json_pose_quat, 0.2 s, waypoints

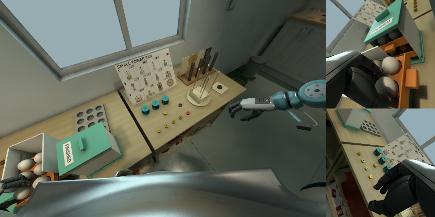R 340 -353 253, 3 2 -100, 51 86 3, 25, tips 15 27 125, 21 67 125, 5 67 125. L 115 527 164, 8 -3 -100, -92 37 -9, 34, tips 15 -22 125, 21 -72 126, 4 -70 125. Base. Head -3 55. Camera 110 -4 674, 57 -3 -82, -5 -100 0
{"right": {"position": [0.340, -0.353, 0.253], "rotation": [0.010, 0.262, 0.965, 0.014], "gripper": 0.025, "thumb": [0.015, 0.027, 0.125], "index": [0.021, 0.067, 0.125], "middle": [0.005, 0.067, 0.125]}, "left": {"position": [0.115, 0.527, 0.164], "rotation": [0.026, -0.559, 0.828, -0.036], "gripper": 0.034, "thumb": [0.015, -0.022, 0.125], "index": [0.021, -0.072, 0.126], "middle": [0.004, -0.070, 0.125]}, "base": [0.000, 0.000, 0.000], "head": [-0.054, 0.958]}

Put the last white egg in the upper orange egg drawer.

{"right": {"rotation": [0.009, 0.257, 0.966, 0.012], "gripper": 0.026, "thumb": [0.015, 0.026, 0.124]}, "left": {"position": [0.115, 0.527, 0.160], "rotation": [0.025, -0.561, 0.827, -0.035], "gripper": 0.020, "thumb": [0.015, -0.030, 0.124], "index": [0.021, -0.065, 0.124], "middle": [0.004, -0.066, 0.124]}}
